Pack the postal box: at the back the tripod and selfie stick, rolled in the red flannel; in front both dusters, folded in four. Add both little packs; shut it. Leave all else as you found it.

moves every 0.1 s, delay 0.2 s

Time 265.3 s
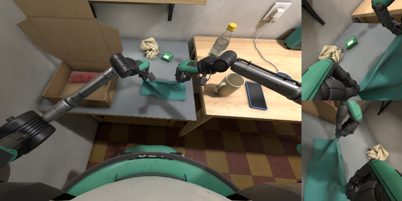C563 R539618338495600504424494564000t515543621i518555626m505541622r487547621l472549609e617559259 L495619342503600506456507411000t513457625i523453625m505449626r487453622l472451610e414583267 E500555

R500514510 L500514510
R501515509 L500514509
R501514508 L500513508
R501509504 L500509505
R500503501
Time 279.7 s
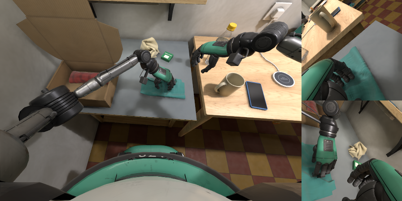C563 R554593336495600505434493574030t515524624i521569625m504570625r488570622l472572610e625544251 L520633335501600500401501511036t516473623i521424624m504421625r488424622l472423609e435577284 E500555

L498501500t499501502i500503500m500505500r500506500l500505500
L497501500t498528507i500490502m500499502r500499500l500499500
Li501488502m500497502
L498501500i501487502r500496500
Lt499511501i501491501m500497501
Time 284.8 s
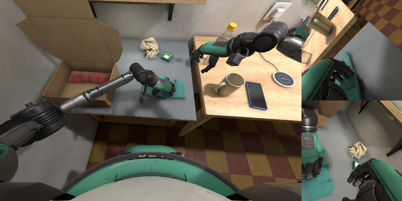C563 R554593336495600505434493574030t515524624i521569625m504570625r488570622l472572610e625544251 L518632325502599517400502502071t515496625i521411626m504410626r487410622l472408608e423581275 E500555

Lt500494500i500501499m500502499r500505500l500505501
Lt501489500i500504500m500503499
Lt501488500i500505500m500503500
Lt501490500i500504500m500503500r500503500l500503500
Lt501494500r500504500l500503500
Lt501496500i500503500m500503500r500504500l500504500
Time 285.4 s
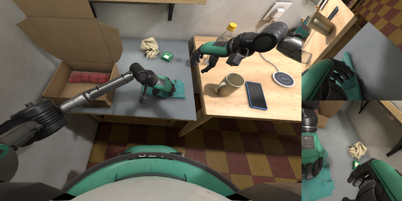C563 R554593336495600505434493574030t515524624i521569625m504570625r488570622l472572610e625544251 L518632325502598517400502502064t514492624i521413626m504413625r488415622l472413609e423581275 E500555

Lt501497500r500503500
Lt501498500i500502500r500502500
Ll500501500
L500502500500500501500r500501500
Lt501498500
Lr500501500l500501500
hold
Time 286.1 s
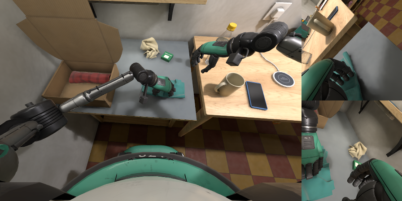C563 R554593336495600505434493574030t515524624i521569625m504570625r488570622l472572610e625544251 L518632325502598517400501502061t515491624i521414625m504417625r488420622l472418609e423581275 E500555

Lr500501500l500501500
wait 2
Lt500493500i500505500m500502500
L499503500t501483499i500510500m500505500
Lt502473496i500516499m500508499r500501500l500501500
Lt502471494i500518498m500509499r500503500l500503500
L499502500t502477493i500518497m500510498r500507500l500507500
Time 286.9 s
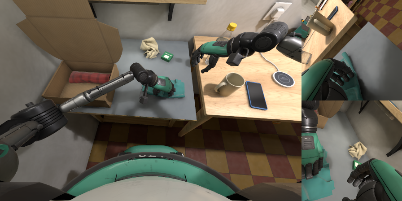C563 R554593336495600505434493574030t515524624i521569625m504570625r488570622l472572610e625544251 L518632325502598517400501502049t515482624i521417625m504420625r488421622l472419609e423581275 E500555

L498502500t501485495i500516497m500510498r500509500l500509500
L499502500i500512498m500509499r500509500l500509500
L499502500t500495499i500509499m500507500r500508500l500507500
Lt500495499i500508499m500506500r500507500l500506500
Li500508498m500505500r500505500l500505500
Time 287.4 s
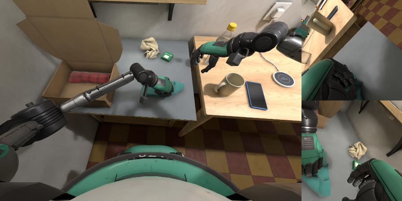C563 R554593336495600505434493574030t515524624i521569625m504570625r488570622l472572610e625544251 L518633325502598517400501502002t517453617i521438623m504434623r488431622l472430609e423581275 E500555

Lt501493498i500510498m500505500r500505500l500505500
Lm500505499r500504500l500504500
L499503500t501492497i499511497m500505499r500504500l500504500
Lt501490496i499512496m500505498r500503500l500503500
L498503500i499512496m500505499r500503500l500503500
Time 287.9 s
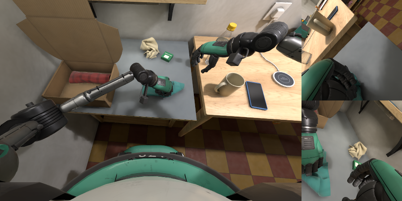C563 R554593336495600505434493574030t515524624i521569625m504570625r488570622l472572610e625544251 L518632325502598517400501502000t517453619i521439624m504440624r488440622l472437609e423581275 E500555

Li500513496m500505499
L499502500t501489496m500506499l500502500
Li500514496r500501500
Lt501488495m501506498r500502500l500502500
Lt501487494i499515495m501507497l500502500
Li499516495r500502500l500502500
Lm500507497
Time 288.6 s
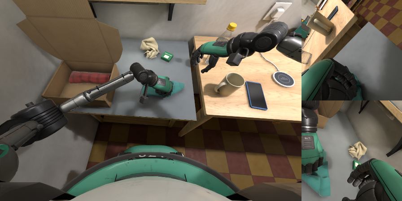C563 R554593336495600505434493574030t515524624i521569625m504570625r488570622l472572610e625544251 L518632325502598517400501502000t517453620i521439625m504441625r488444622l472442609e423581275 E500555

Lr500501500
Lt501486493i499516494m500508497r500501500l500501500
L498502500t501485493
Lr500501500
L499503500l500501500
Li499517494r500501500
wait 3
Lt500489495i499513495m501504498r500497501l499497501
Lt499510503i499496500m500489501r499487502l497485503
Lt498535505i500477500m500474501r499468501l498472501
Lt498542505i500471500m500469501r500466499l501469498
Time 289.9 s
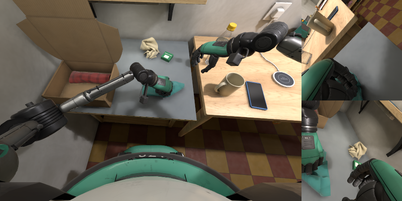C563 R554593336495600505434493574030t515524624i521569625m504570625r488570622l472572610e625544251 L518632325502598517400501502000t517453620i521440626m504443625r488447622l472445610e423581275 E500555

L499502500t499536501i500468499l503480497
Lt499522498i500473498m500489499l502489497
Lt500514498i500481497l501495498
Lt500511498i500489498l500497499
Li500503501
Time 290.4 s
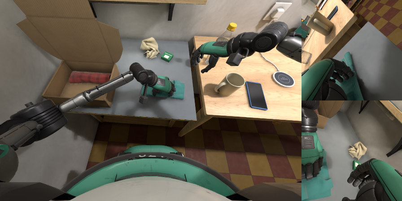C563 R554593336495600505434493574030t515524624i521569625m504570625r488570622l472572610e626544251 L518632325501598517400501502068t515493624i521409625m504411626r487410622l472411609e423581275 E500555

Lt500501500i500507502r500501500l500501501
Lt501491502i500511503m500502500r500505500l500505501
Lt501484502i500511502m500503500
Lt501480501i500513501m500505500
Lt501483500
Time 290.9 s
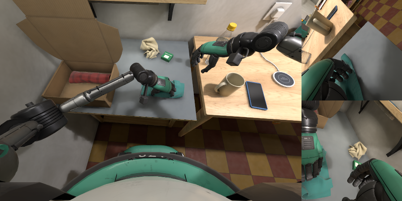C563 R554593336495600505434493574030t515524624i521569625m504570625r488570622l472572610e625544251 L518633325501598517400501502078t515500624i521404625m504410625r487411622l473410609e423581275 E500555

Lt501491500m500503500r500503500l500502500
Lt500496499i500507500m500505500r500506500l500506500
Lt500499499m500506499r500508500l500508500
L500501500t500500499m500505500r500507500
Lr500505500l500504500
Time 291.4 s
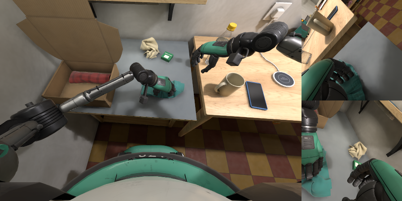C563 R554593336495600505434493574030t515524624i521569625m504570625r488570622l472572610e625544251 L518632325501598517400501502053t515483625i520414626m504416625r487417622l473415609e423581275 E500555

Lt500502500r500503500l500503500
Lm500501500
Lt500502501r500501500
Li501504500l500501500
hold
Lt500501500r500501500
hold
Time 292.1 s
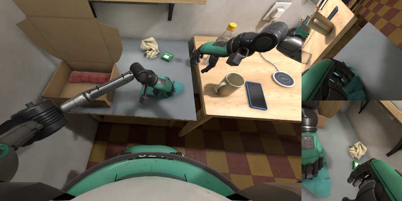C563 R554593336495600505434493574030t515524624i521569625m504570625r488570622l472572610e625544251 L518632325502598517400501502051t515485625i521416626m504422625r488426622l473423609e423581275 E500555

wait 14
L499492500500499501500t500494499i500507499m500502499
L498484500499497501500t501484497i500512499m500505499
L499480500499496500500t502474494i500515498m500508499r500501500l500501500
L498483499499496500500t502474493i500515498m500509499r500503500l500504500
L498487500499494499500t499506502i500500501m500502501
Lt499510504i500498501m500499501r500505500l500505500
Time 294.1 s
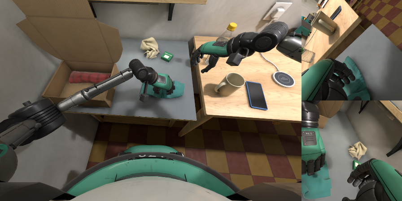C563 R554593336495600505434493574030t515524624i521569625m504570625r488570622l472572610e625544250 L518627325500599516400501499029t516471622i521428625m504426624r488426622l473424609e422580276 E500555

Lt498517505i500495501m500499501r500501500l500501500
L500500500i500498500r500499500l500499500
R503493499 L503500502499501500500t500506500i500497500m500499500r500497500l500497500
R507485497 L508499504498503500500t500504500
R510481497 L512499505497504500500
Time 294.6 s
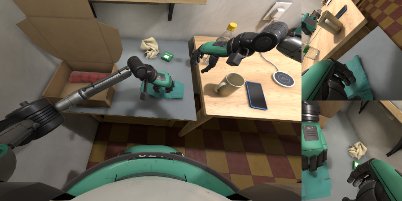C563 R554593336495600505434493574030t515524624i521569625m504570625r488570622l472572610e625544250 L517624325500599515400501493031t515475624i521430625m504429625r488429622l473428609e421580275 E500555

R511481497 L512500505497504500500
R509483497 L513500505497504500500
R508484497 L514500506498504500500
R507486497 L514500506498504500500
R507488498 L514501506497504500500
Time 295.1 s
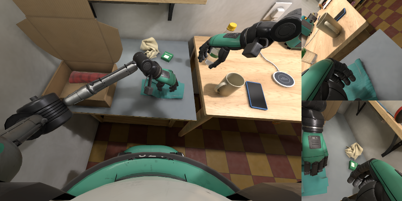C563 R558584335495600505434493574030t515524624i521569625m504570625r488570622l472572610e627539247 L523624327501599510400501500036t515479624i521427625m504428625r488427622l473426609e428579280 E500555

R506490498 L516501506497505500500
R506491498 L517502507497505500500
R504492497 L517505507497504500500
R504493498 L518507507497504501500
R504494498 L519509507497505501500
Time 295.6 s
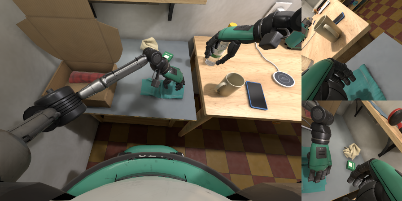C563 R562578334495600505434493574030t515524624i521569625m504570625r488570622l472572610e628536244 L531625330501600505400501508036t515479624i521427625m504428625r488427622l473426609e439577284 E500555

R503496498 L520510508498505500500
R502498499500500499500 L514507505499503500500
L506502502
hold
hold
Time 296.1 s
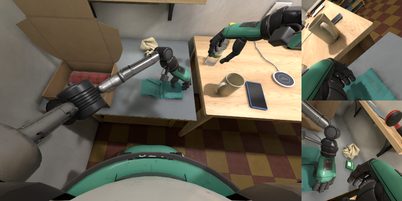C563 R563576333495600505434493574030t515524624i521569625m504570625r488570622l472572610e629535243 L540629334500600500401500516036t515479624i521427625m504428625r488427622l473426609e454573287 E500555

hold
hold
L500502500
L500504500499500499500
L500504499
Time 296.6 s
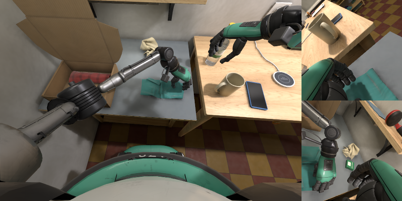C563 R564575333496600505433493574030t515524624i521569625m504570625r488570622l472572610e629535243 L541629334500600500401500516036t515479624i521427625m504428625r488427622l473426609e454573287 E500555

L499504500
hold
hold
hold
L500500499
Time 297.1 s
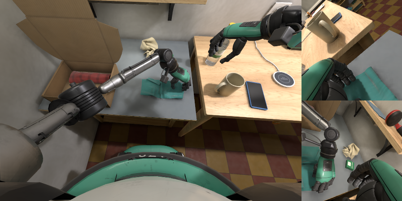C563 R564575333496600505433493574030t515524624i521569625m504570625r488570622l472572610e629535243 L541631334501600499401501516036t515479624i521427625m504428625r488427622l473426609e454574287 E500555

L500502499
L500503500
L500502500
L500502500
hold
L500502500
Lt500499500
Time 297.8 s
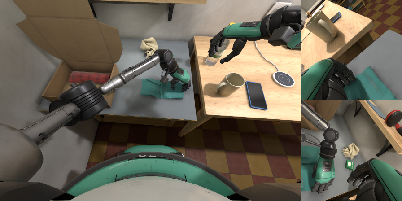C563 R564575333496600505433493574030t515524624i521569625m504570625r488570622l472572610e629535243 L541632334501600499401501516037t515479624i521428625m504428625r488427622l473426609e455574287 E500555

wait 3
Lt500499501
Li500500501
hold
L499503500
L500503500500500500500
L500503500500500501500i500500499
L500502500500500502500
Lt500499499
hold
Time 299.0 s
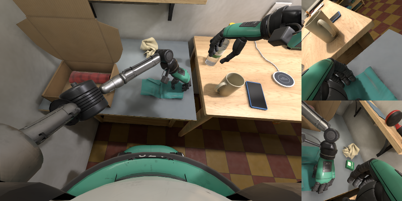C563 R564575333496600505433493574030t515524624i521569625m504570625r488570622l472572610e629535243 L541632334500600500401500516036t515479625i521428625m504428625r488427622l473426609e455574287 E500555

hold
Li500501500
L499502500t500499500
Lm500500501
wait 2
Lt500495500i500504500m500505500r500506500l500505500
L498503500
L496503500m500505500r500506500l500505500
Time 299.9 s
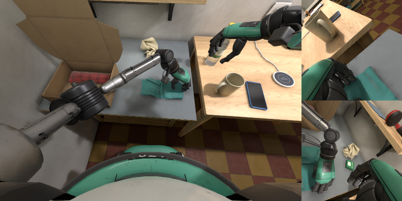C563 R564575333496600505433493574030t515524624i521569625m504570625r488570622l472572610e629535243 L541632334499600500401499516035t515478624i521428625m504428625r488427622l473426609e455574287 E500555

Lt500496500i500504500m500501500r500506500l500505500
L495503501t500496500i500504500r500506500l500505500
L494503501r500506500l500505500
Lt500496500i500504500m500501499r500506500l500505500
L495503501t500496500i500504500r500506500l500505500
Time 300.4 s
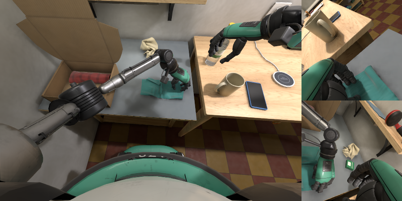C563 R564575333496600505433493574030t515524624i521569625m504570625r488570622l472572610e629535243 L540632334500600500401500516026t515471624i521434625m504427626r488438622l473434609e455574287 E500555

L495503501i500504500r500506500l500505500
L495502500t500496500i500504500m500501500r500506499l500505500
L495503500t499497500i500505500r500506499l500505500
L495503501t500497500i500505500r500506500l500505500
L495503501t500496500i500501499r500505500l500505500
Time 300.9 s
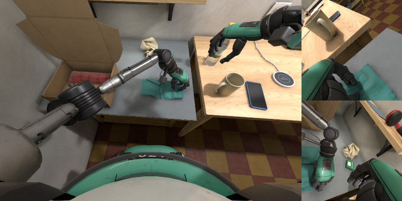C563 R564575333496600505433493574030t515524624i521569625m504570625r488570622l472572610e629535243 L538632334500600500401500516018t515466624i521437626m504427625r487447622l473442609e453574287 E500555

L495503500t500496500m500499500r500504500l500505500
L496503500t500496500i500502499l500505500
L497503500t500496500i500502499l500504500
Lt500496500i500501500
Lt500495500
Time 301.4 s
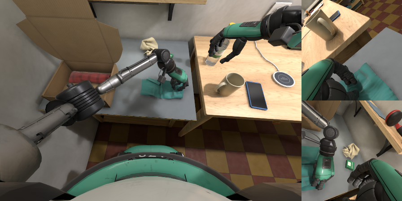C563 R564575333496600505433493574030t515524624i521569625m504570625r488570622l472572610e629535243 L537632334500600500401500516015t515461624i521435626m504427625r487453622l473449609e452574287 E500555

Lt500494500
hold
Lt500495499r500498500l500499500
Lt501489495i499508498m500503499r500484500l500485500
Lt502478491i499516496m500508499r500487500l500487500
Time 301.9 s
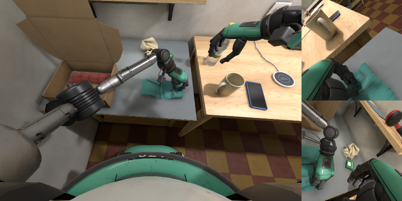C563 R564575333496600505433493574030t515524624i521569625m504570625r488570622l472572610e629535243 L537632335500600500401500516011t515456625i521434626m504427625r487453622l473451609e452574287 E500555

Lt503473487i499520494m500510498r500490500
Lt503477489
hold
hold
hold
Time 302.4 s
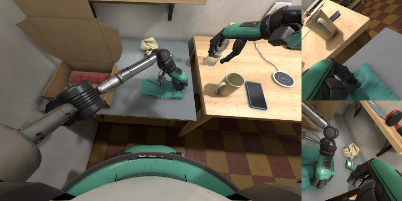C563 R564575333496600505433493574030t515524624i521569625m504570625r488570622l472572610e629535243 L537632335500600500401500516000t513443621i521440625m504434624r487440622l473438609e452574287 E500555

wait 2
L498503500
Lt505487493i499512495r500499500l500499500
L499503500t504504500i499504498m501500500r500496500l500496500
L500502500t503523504i500494500m501497501r500491500l500491500
Lt502534504i500489500m500496501r500491500l500491500
L501501499t502531503i500487501m500496501r500493500l500493500
L502500499t501522501i500489501m500497501
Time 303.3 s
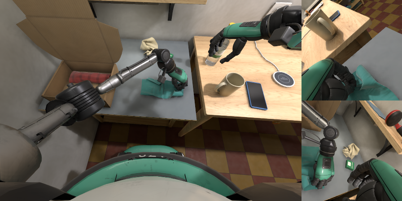C563 R564575333496600505433493574030t515524624i521569625m504570625r488570622l472572610e629535243 L537632334499600500401499516000t513448621i521440624m504434624r487436622l473434609e453574287 E500555

L502500499t501515500i500493501
L502500499i500494501m500498501
L503500499500500499500
L503499499t500495500i500499500m500501500r500504500l500504500
L503499500t500483498i500506499m500503499r500505500l500505500
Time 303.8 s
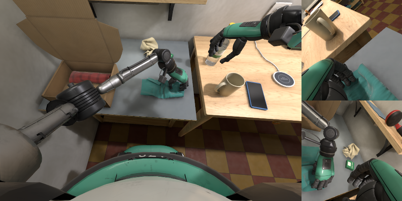C563 R564575333496600505433493574030t515524624i521569625m504570625r488570622l472572610e629535243 L538632334499600500401499516038t515483624i521429625m504430625r487429622l473427609e453574287 E500555

Lt501473495i500512497m500506498
L501499500t502472493i500514497m500507498
Lt499507502i500497501m500497501r500496500l500496500
Lt499517504
hold
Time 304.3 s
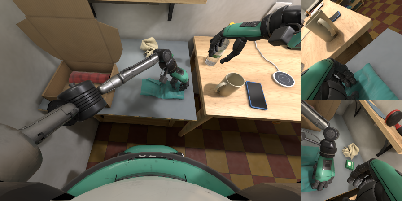C563 R564575333496600505433493574030t515524624i521569625m504570625r488570622l472572610e629535243 L539632334500600500401500516009t516460620i521438623m504435624r487434622l473432609e454574287 E500555

hold
L500488499501498500500i500499500
L500477499501497500500
L500474499500497500500
L499479498500496500500
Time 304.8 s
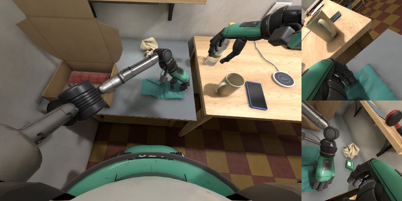C563 R564575333496600505433493574030t515524624i521569625m504570625r488570622l472572610e629535243 L539630334500600500401500515032t515477624i521430625m504430625r487429622l473428609e453574287 E500555

L498485497500492499500
L495489497500487499500
L491491497500485500500
L487492497500485500500
L484493496500485500500
